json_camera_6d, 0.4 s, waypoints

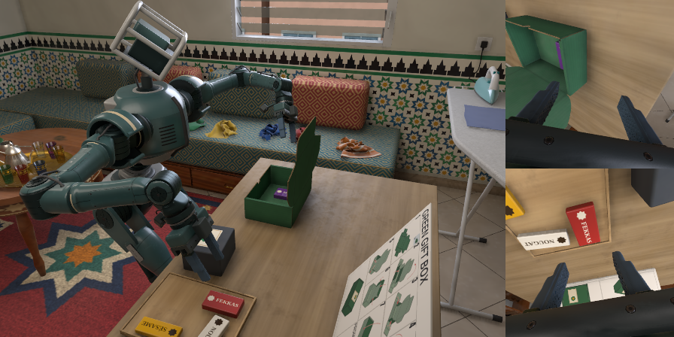R -93 218 867, 45 85 28, 35 -45 82, 61. L 134 -119 1459, 8 97 -21, 51 14 85, 80. Base. Camera 725, -2 -88 -47
{"right": {"position": [-0.093, 0.218, 0.867], "rotation": [-0.823, 0.270, 0.500, 0.351, -0.450, 0.821], "gripper": 0.061}, "left": {"position": [0.134, -0.119, 1.459], "rotation": [-0.854, 0.180, 0.489, 0.514, 0.139, 0.846], "gripper": 0.080}, "base": [0.000, 0.000, 0.000]}

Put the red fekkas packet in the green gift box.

{"right": {"position": [-0.089, 0.308, 0.913], "rotation": [-0.823, 0.270, 0.500, 0.352, -0.447, 0.822], "gripper": 0.061}, "left": {"position": [0.134, -0.119, 1.459], "rotation": [-0.854, 0.180, 0.489, 0.514, 0.139, 0.846], "gripper": 0.080}, "base": [0.000, 0.000, 0.000]}
